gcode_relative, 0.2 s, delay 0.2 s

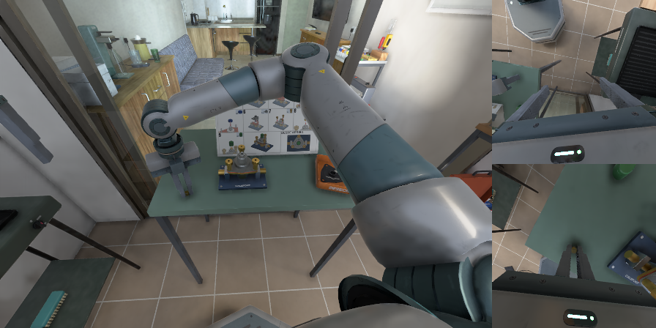R 538 12 15, 0 0 -100, 11 -99 0, 13. L 542 316 235, 0 0 -100, 0 100 0, 128. Camera 132 -30 467, 68 -28 -68, -38 -93 0

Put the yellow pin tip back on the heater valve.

T1 G91 G1 X0.1 Y-17.8 Z28.0 A0.0 B0.1 C6.8 S0.3
